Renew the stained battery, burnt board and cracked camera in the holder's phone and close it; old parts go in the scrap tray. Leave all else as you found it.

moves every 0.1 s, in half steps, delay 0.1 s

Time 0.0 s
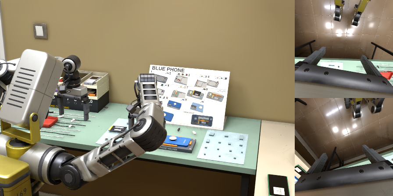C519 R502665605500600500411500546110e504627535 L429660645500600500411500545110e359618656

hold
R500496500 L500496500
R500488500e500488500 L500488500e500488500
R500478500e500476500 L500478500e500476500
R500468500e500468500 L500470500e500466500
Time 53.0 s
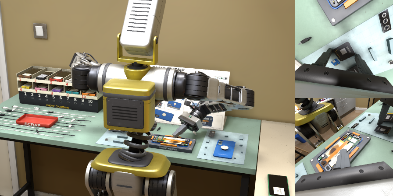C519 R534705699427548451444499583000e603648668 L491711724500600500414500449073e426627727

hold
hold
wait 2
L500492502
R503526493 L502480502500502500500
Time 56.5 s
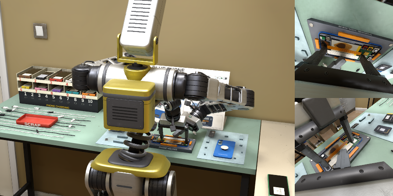C519 R534705699427548451444499583000e603648668 L534707696509594533404500527105e478624718

hold
L500504502
hold
L500504502500500500493
L500502502500500500504
L500500502
L500496502
L500492502
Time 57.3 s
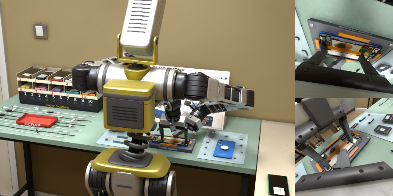C519 R534705699427548451444499583000e603648668 L534707696509594533404500527100e478624718

L500486500
L500484500
L500482502
L500480502
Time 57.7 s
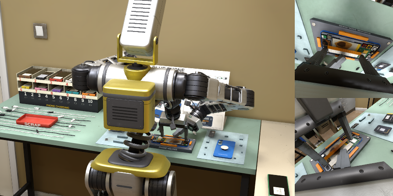C519 R534705699427548451444499583000e603648668 L534703696509594533404500527100e478621718

L500486500
hold
L502502502
hold
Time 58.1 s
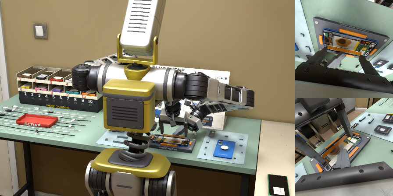C519 R534705699427548451444499583000e603648668 L534701695509594533404500527100e477620718

R503522493 L502502498498500500500
R503506493 L505500481492500503500
R505486495501502494500e513480494 L511498458487502504500
R513478496501512496500e525474479 L517500434479502506500
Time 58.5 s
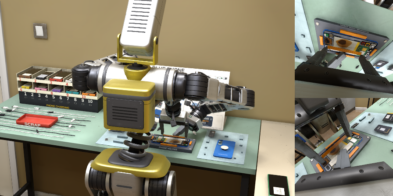C519 R535705699428549451444500583000e605646668 L535701693508595529404500527100e479621717

R522480500502524498500 L521506419473500507500
R536482500502536498500 L519522422471500507500
R543482501501542496500 L515534436477502506500
R539484501501538496500 L510542462486502502500e510548486
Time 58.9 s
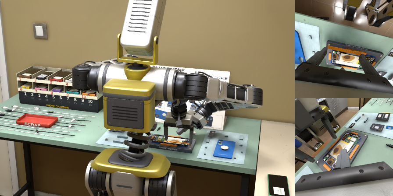C519 R541700699421551468463501593000e614641655 L539704676503599510404500528100e485629713

R529488501502528498500 L504544485496500501500e500554490
R514494502500514500500 L500534498e495540495
R504498501500504500500 L498518500e493528497
L500508500e492522499
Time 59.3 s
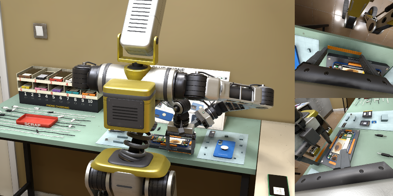C519 R546698699417553482479501598000e617638648 L540712673502600507404500528100e484638711

L500506500e494518499
Le494510501
L500502500500500500510
L500500500500500500507
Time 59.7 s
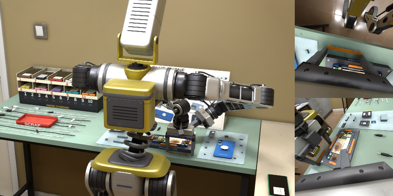C519 R546698699417553482479500598000e617638648 L540713673502600507404500528100e483640711

hold
hold
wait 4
L500500498
hold
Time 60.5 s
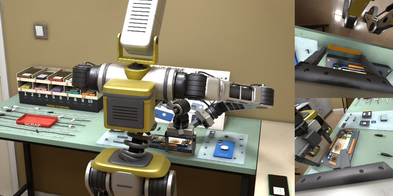C519 R546698699417553482479500598000e617638648 L540713673502600507404500528107e483640711

hold
hold
L500492500
L500484500500498500500
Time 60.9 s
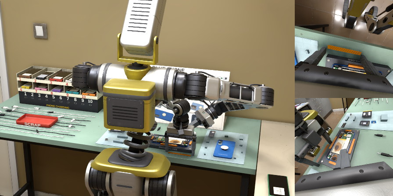C519 R546698699417553482479500598000e617638648 L539712672502600507404500528107e483640711

L500478500496492501500
L500474500492482501460
L498468502488466502460
L497464507484454501460
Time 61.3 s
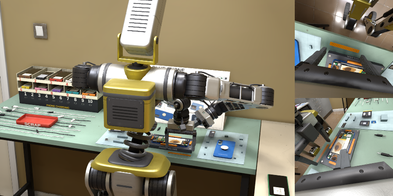C519 R546698699417553482479500598000e617638648 L539706672500600501401500513074e481639713

L491466518480446499460
L486470527477442498460
L483478533477440496460
L480486536477438494460
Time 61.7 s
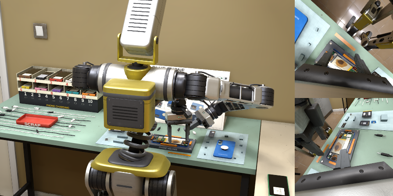C519 R546698699417553482479500598000e617638648 L537700678505599486405500470067e470640719

L479494540478438490500
R498502498500502500500 L479496540482440487464
R486502490500512500500 L479498540483440485500
R472502480500524502500 L481498540485440484500
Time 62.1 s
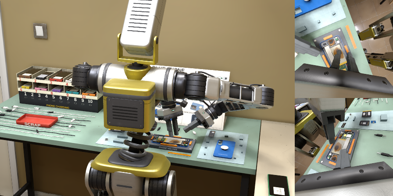C519 R545698698416553486483500599000e617638646 L532698687524594477429500429019e451645723

R458504471500536502500 L481498540487442482500
R449506466501546504500 L480498538489444482500
R454510467501544504500 L483498531491454485500
R467516475500534502500 L488498524496466489500
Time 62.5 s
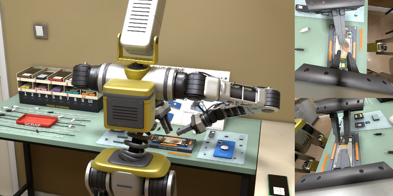C519 R534700691415551512514500599000e620637634 L528698695544588483464500407019e434650722

R482524487500520502500 L490500524499480492500
R491530493500508502500 L490500522
R498528498 L492500514500498500500
R504522499
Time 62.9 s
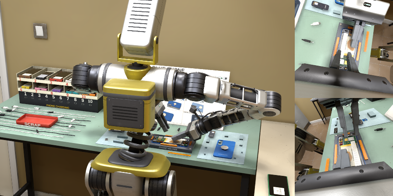C519 R532705689416550520523500597000e619640633 L526698700549586487473500404019e428651721

R504520499 L500500500
R506524499
R508528499
R508530497497502494500
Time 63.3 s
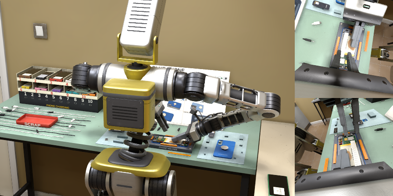C519 R532705689414547520523499597000e619641632 L525698700549586487473500404019e428651721

hold
hold
hold
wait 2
L503498504
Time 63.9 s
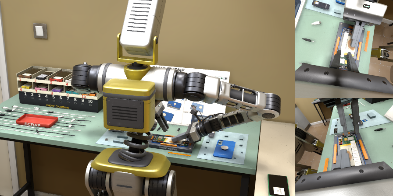C519 R532705689414547521523499597000e619641632 L525698699549586487473500404019e428651721

hold
hold
hold
L502516502
L502530502498502500500
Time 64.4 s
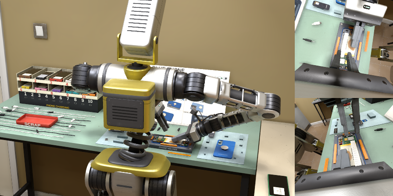C519 R532705689414547521523499597000e619641632 L526698700549586487473501404019e429651721

L500536502
L500534502
L500526502
L500516502
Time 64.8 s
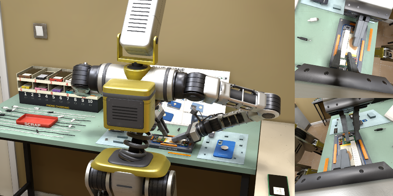C519 R532705689414547521523499597000e619641632 L526705700548586486472500404019e428654719

L500508502
L500504502
L500504502
hold
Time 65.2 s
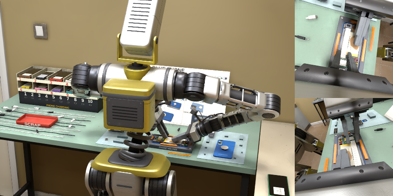C519 R532705689414547521523499597000e619641632 L526707700548586486472500404019e428655719

hold
L502502502500500500488
hold
hold
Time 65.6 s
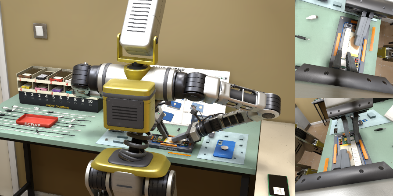C519 R532705689414547521523499597000e619641632 L526707700549586486473500404015e428655719

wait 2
L502500500
L502498500
L502494500
L502490500
L500484500
L500486502
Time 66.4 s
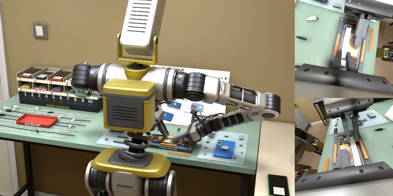C519 R532705689414547521523499597000e619641632 L526705700549586486472500404015e428654720

L500482502
L500480502
L500488502
hold
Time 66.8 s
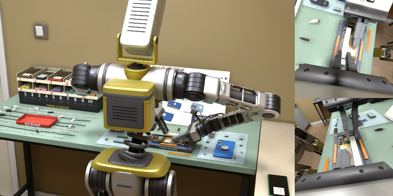C519 R532705689414547521523499597000e619641632 L526701700549586486472500404015e428652720

hold
hold
hold
L502502502
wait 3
L481500507
L460498515
L439496521
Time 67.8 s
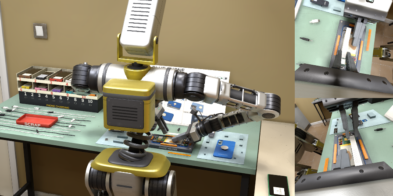C519 R532705689414547521523499597000e619641632 L523701701549586486472500404015e423652720

L424498517
L427502488
R508528499 L439504454
R508508499 L453504429
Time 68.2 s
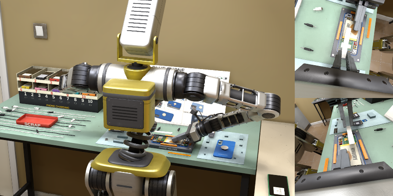C519 R532705689414547521523499597000e619641632 L507700700549586486473500404015e408649715

R508490499497500492540 L466506419
R513482506499500496540 L475520423
R522488510500500498540 L481534434
R520504511500500498532 L489542461e497522482
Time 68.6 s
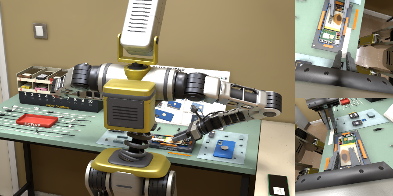C519 R535703690416550520524500597055e620638631 L499705682549586486472500404015e403655709

R514516508 L496542487
R509522503500502500500 L500532498
R506524499 L500520500
R504522499 L500510500
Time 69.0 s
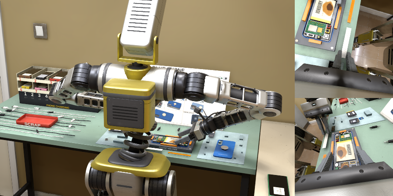C519 R537705691416549521524500597072e620639631 L499711680549586486472500404015e403658707

R508530499 L500506502
R508532497
R508536497 L500502502500500500510
R508536497 L500502502500500500506
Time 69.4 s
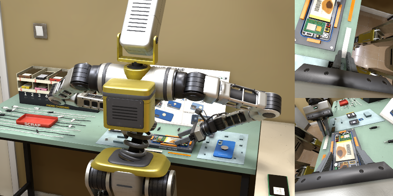C519 R537705691414547521524500597072e619640631 L499712680549586486472500404015e403658707

hold
L502500502
hold
hold
hold
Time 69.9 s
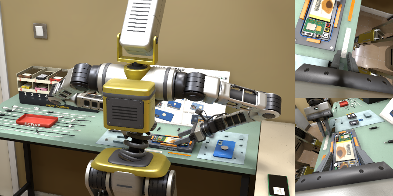C519 R537705692414546521524500597072e619641631 L499712680549586486472500404021e403658707

hold
L500492502
L500482502500502502500
L500478502501514506500
L504474501501526508500
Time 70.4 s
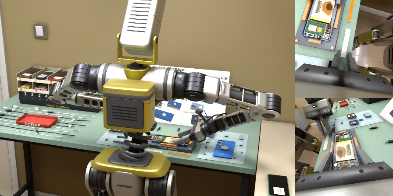C519 R537705691414546521524500597072e619641631 L498709680546587485468500405021e404656709

L509468505504540513500
L514460510509552517540
L527464516511560516540
L538472520513562516540
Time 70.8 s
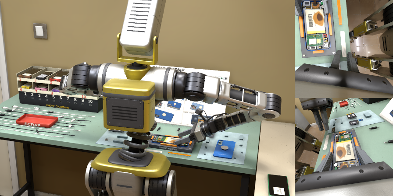C519 R537705692414546521524500597072e619641631 L503700682526593476431501428021e418648720

L545480525515562516540
L547488526517564513540
L549492526518564509540
L549494526519562507528
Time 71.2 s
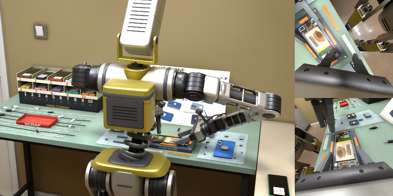C519 R537705692414546521524500597072e619641631 L512697687508598479407500463066e441641726

L549496526521562504500
L549498524521562503500
L548500518518558501500
L545502515516550499500
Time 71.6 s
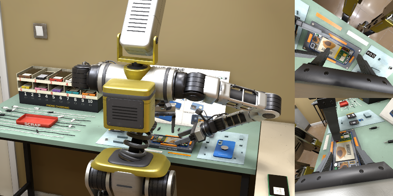C519 R537705692414546521524500597072e619641631 L523697691499600493400500509085e458635725

L540506509512536498500
L535508504508522497500
L535510500
L532512498
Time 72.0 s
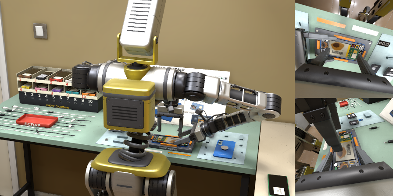C519 R537705692414546521524500597072e619641631 L531698692500600500404500528085e466634722

L520508499500500500500
hold
hold
L500518502
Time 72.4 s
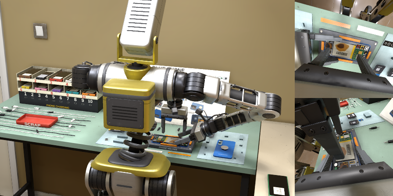C519 R537705692414546521524500597072e619641631 L533699692500600500404500528085e468635721

L502532502500498502500
L502538502
L502538502
L500528502
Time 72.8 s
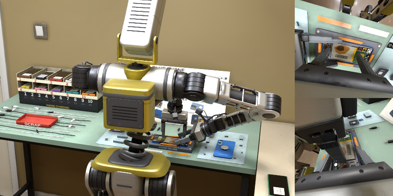C519 R537705691414546521524500597072e619641631 L533707692499600500404499527085e469638720

L500516502
L500510502
hold
L500508502
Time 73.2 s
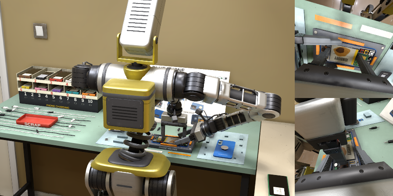C519 R537705691414546521524500597072e619641631 L533708691500600500404500527084e469639720

hold
L500508502500500502482
hold
hold
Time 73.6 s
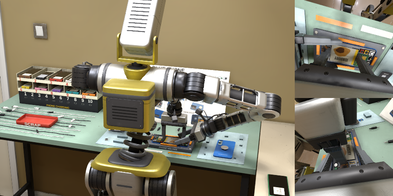C519 R537705691414546521524500597072e619641631 L533708691501600500404501527079e468639720

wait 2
L498506502
L498502502
L500498502
L500492502
L500486502
L500480502
L502480502
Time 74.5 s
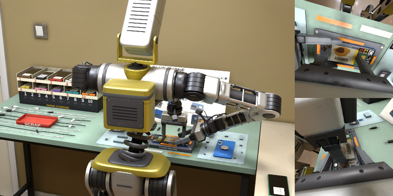C519 R537705691414546521524500597072e619641631 L533706691500600501404499527079e469638720

L502476502
L502484502498500498500
hold
hold
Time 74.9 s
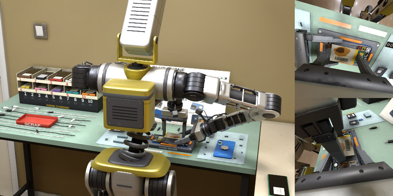C519 R537705691414546521524500597072e619641631 L533702692500600500404500527079e468636721

hold
R507512495 L481488507
R511488494 L460476513
R521476494 L441472520500498500500
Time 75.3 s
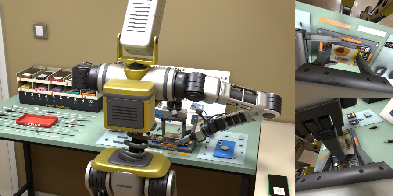C519 R538705691415548521525500597072e620639629 L530700693500600500404500527079e464634723

R539474491 L427474523500494502500
R557476488500498498500 L425482525500480502500
R567476488500494498500 L427492525500466500500
R565478501499480494500 L418496528500454500500
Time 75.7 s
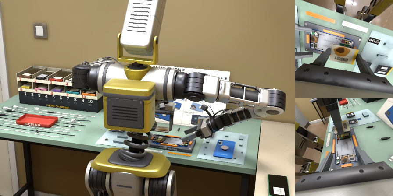C519 R550699688416551520523500597072e621632622 L513695699500600500401500513079e447631727

R558484518498468490460 L408498532500448502500
R551492550500456488460e496516582 L405502537500446502500
R545498573500448486460 L405502535498446500500
R539498583500448486468 L405502535498446500500
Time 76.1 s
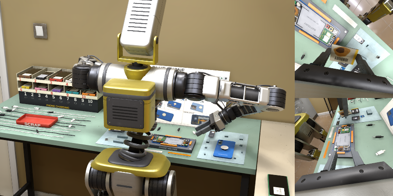C519 R561696696418557497496499600032e620634637 L495695705500600500403500477079e423630726

R529502576502452487500 L405502535500446502500
R520502557502464489500 L405502535500448502500
R511502539503476493500 L405502535500448500500
R505504519 L405502535500446500500
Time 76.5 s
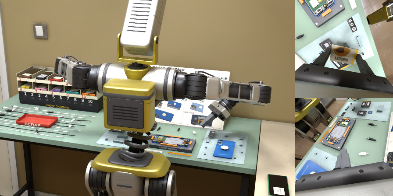C519 R567696710427563473466501594000e613638658 L473695713500600500420500440079e399629716

R501502506502496498500 L405502535500446502500
R500502500 L405504535500446502500e428484433
L405506535500446500500e435484430
L406506534500446500500e446488432
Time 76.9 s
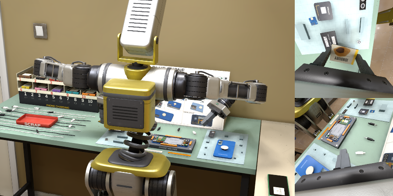C519 R568696712429565471462500593000e613638659 L449696722501600500457500410079e382626700

L405506535500446502500
L405506535500446502500
L405506535500446500500
L405506535500448500500
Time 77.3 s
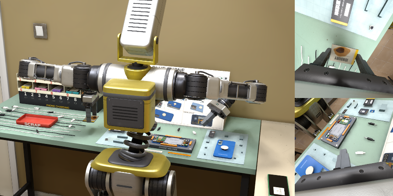C519 R568696712429565471462500593000e613638659 L430697729500600499493500400079e373624687

L405506535500446502500
L406506534500446502500
L405506537500446500500
L405504535500446500500
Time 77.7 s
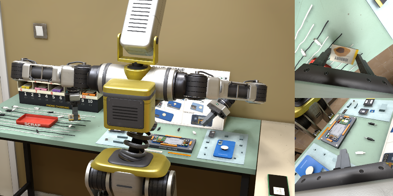C519 R568696712429565471462500593000e613638659 L409698737500600499534499406079e370623680

L405504535502448502500
L405506535502448502500
L406506534500446500500
L412506533500450500500
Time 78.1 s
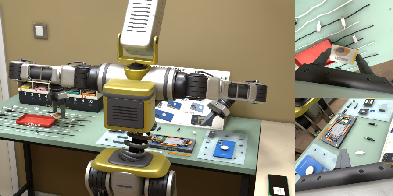C519 R568696712429565471462500593000e613638659 L388699745501600500569500428079e369623679

L422504530500458502500
L441502522500472502500
L460502515500486502500
L479502508
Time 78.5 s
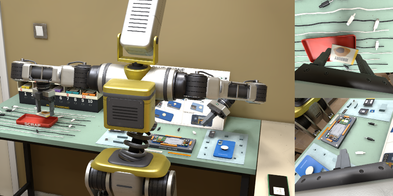C519 R568696712429565471462500593000e613638659 L372700751501600500586499450079e371624682

hold
L500500500500500500500
hold
L500502500
L498516500
